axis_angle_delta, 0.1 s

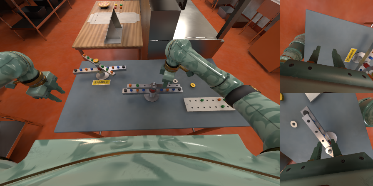R 426 -154 174, 1 0 -100, -94 35 -1, 30. L 350 396 187, 0 -2 -100, 100 1 0, 39. Base. Camera 102 -2 616, 51 -1 -86, -3 -100 0

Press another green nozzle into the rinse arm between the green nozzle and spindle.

right position: -0.8 -5.6 -1.1; rotation: -0.72 0.70 0.00 0.5
left position: 0.0 0.0 0.0; rotation: 0.98 0.19 0.03 0.1
base: 0.0 0.0 0.0
